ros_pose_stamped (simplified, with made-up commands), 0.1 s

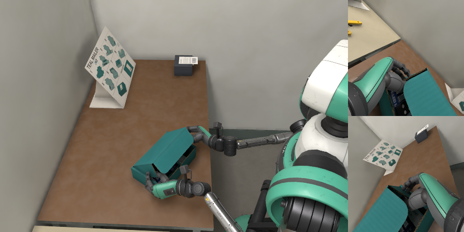R 508 -98 108, 83 46 -30, 43 -89 -17, 18, tips 15 32 124, 24 65 125, 7 64 125, -10 40 66, -21 39 59. L 531 129 104, 83 -47 -30, -44 -89 16, 0, tips 14 -38 123, 25 -51 124, 1 -54 124, -10 -43 56, -22 -42 51. Base. Camera 148 605 1028, 35 -61 -71, -88 -48 -2
right_pose: {position: {x: 0.5083, y: -0.0979, z: 0.1083}, orientation: {x: -0.795, y: -0.133, z: -0.557, w: 0.199}}
right_gripper: {position: 0.0180}
right_thumb: {thumb_x: 0.0153, thumb_y: 0.0318, thumb_z: 0.1236}
right_index: {index_x: 0.0237, index_y: 0.0652, index_z: 0.1251}
right_middle: {middle_x: 0.0065, middle_y: 0.0643, middle_z: 0.1247}
right_ring: {ring_x: -0.0097, ring_y: 0.0403, ring_z: 0.0655}
right_little: {little_x: -0.0213, little_y: 0.0390, little_z: 0.0586}
left_pose: {position: {x: 0.5307, y: 0.1292, z: 0.1040}, orientation: {x: 0.794, y: -0.134, z: 0.558, w: 0.198}}
left_gripper: {position: 0.0000}
left_thumb: {thumb_x: 0.0141, thumb_y: -0.0381, thumb_z: 0.1232}
left_index: {index_x: 0.0245, index_y: -0.0514, index_z: 0.1242}
left_middle: {middle_x: 0.0007, middle_y: -0.0545, middle_z: 0.1237}
left_ring: {ring_x: -0.0105, ring_y: -0.0430, ring_z: 0.0558}
left_little: {little_x: -0.0221, little_y: -0.0419, little_z: 0.0506}
base: {forward: 0.0000, left: 0.0000, turn_left: 0.000}

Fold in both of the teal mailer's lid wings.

right_pose: {position: {x: 0.4803, y: -0.1057, z: 0.1070}, orientation: {x: -0.795, y: -0.132, z: -0.558, w: 0.198}}
right_gripper: {position: 0.0174}
right_thumb: {thumb_x: 0.0153, thumb_y: 0.0278, thumb_z: 0.1246}
right_index: {index_x: 0.0237, index_y: 0.0652, index_z: 0.1261}
right_middle: {middle_x: 0.0065, middle_y: 0.0653, middle_z: 0.1257}
right_ring: {ring_x: -0.0097, ring_y: 0.0403, ring_z: 0.0665}
right_little: {little_x: -0.0213, little_y: 0.0390, little_z: 0.0596}
left_pose: {position: {x: 0.5302, y: 0.1277, z: 0.1011}, orientation: {x: 0.796, y: -0.135, z: 0.553, w: 0.206}}
left_thumb: {thumb_x: 0.0191, thumb_y: -0.0602, thumb_z: 0.1139}
left_index: {index_x: 0.0207, index_y: -0.0405, index_z: 0.1191}
left_middle: {middle_x: 0.0047, middle_y: -0.0408, middle_z: 0.1159}
left_ring: {ring_x: -0.0107, ring_y: -0.0433, ring_z: 0.0556}
left_little: {little_x: -0.0214, little_y: -0.0410, little_z: 0.0512}
base: {forward: -0.0001, left: 0.0002, turn_left: 0.000}
